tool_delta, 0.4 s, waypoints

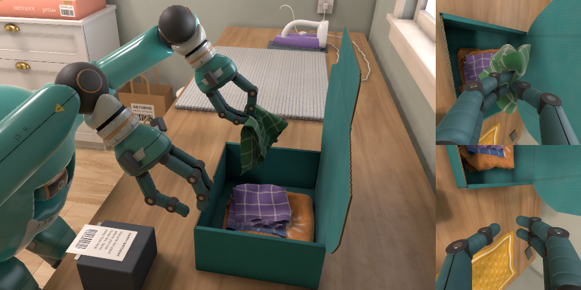R -44 392 462, 62 77 -14, 75 -64 -16, 24, tips 0 -21 145, 12 20 147, -12 20 147. L 61 375 726, 60 80 -10, 79 -61 -13, 0, tips 0 10 145, 12 -2 146, -12 -3 146. Base. Camera 1382, 0 53 85, 100 0 0

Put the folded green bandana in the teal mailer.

R500500500500500500501t500500500i500500500m500500500 L444548578494498503500t500471481i500522486m500522487 B500500500
